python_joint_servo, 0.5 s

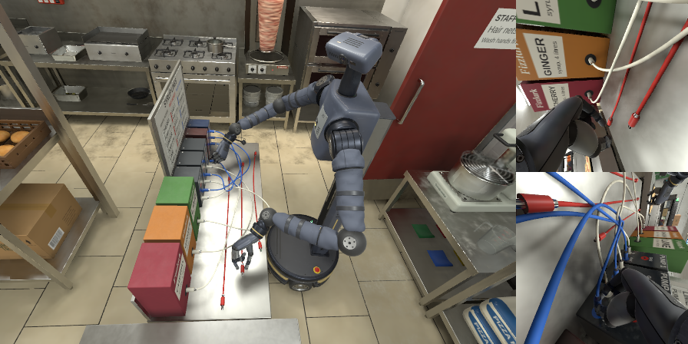R joints 44 33 -65 75 75 -30 -95, 639 -117 54, 73 1 -68, -17 97 -18, 0, tips 13 38 123, 16 60 126, 7 45 62, -10 43 56, -22 42 50. L joints -14 54 -16 111 -14 -73 33, 401 507 72, -8 72 -68, -99 -11 0, 9, tips 15 -30 125, 15 -64 125, 6 -43 74, -10 -40 66, -21 -39 60. Torso joints 833. Base. Camera 366 924 1002, 1 -72 -70, -100 -7 6
right.servo_j([0.773, 0.567, -1.139, 1.304, 1.301, -0.531, -1.663])
right.gripper.move(0.000)
right.move_thumb(0.013, 0.038, 0.123)
right.move_index(0.016, 0.060, 0.126)
right.move_middle(0.007, 0.045, 0.062)
right.move_ring(-0.010, 0.043, 0.056)
right.move_little(-0.022, 0.042, 0.050)
left.servo_j([-0.248, 0.942, -0.279, 1.946, -0.246, -1.277, 0.576])
left.gripper.move(0.009)
left.move_thumb(0.015, -0.030, 0.125)
left.move_index(0.015, -0.064, 0.125)
left.move_middle(0.006, -0.043, 0.074)
left.move_ring(-0.010, -0.040, 0.066)
left.move_little(-0.021, -0.039, 0.060)
torso.move(0.833)
base.move(0.000, 0.000, 0.000)

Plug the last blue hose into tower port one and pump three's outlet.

right.servo_j([0.778, 0.559, -1.132, 1.271, 1.347, -0.537, -1.719])
right.move_thumb(0.017, 0.063, 0.112)
right.move_index(0.022, 0.028, 0.109)
right.move_middle(0.006, 0.045, 0.062)
left.servo_j([-0.242, 0.939, -0.282, 1.944, -0.246, -1.280, 0.573])
left.move_thumb(0.015, -0.030, 0.124)
